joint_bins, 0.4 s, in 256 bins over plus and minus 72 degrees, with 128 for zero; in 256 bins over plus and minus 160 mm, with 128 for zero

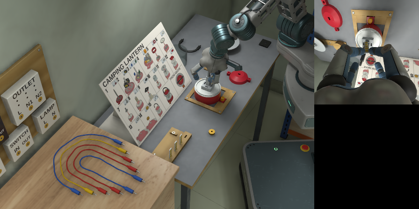R joints 62 -99 20 107 31 55 -2, 479 -32 133, 10 -29 -95, 97 25 2, 51, tips 0 -19 157, 21 0 157, 0 51 158, -51 0 157. Torso joints 575. Base. Camera 673 1286 1370, 1 -68 -73, -100 2 -3

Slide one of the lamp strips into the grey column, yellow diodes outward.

130 126 127 131 126 123 132 76 128 128 128 128 128 128 128 128 128 128 128 128 128 128 128 128
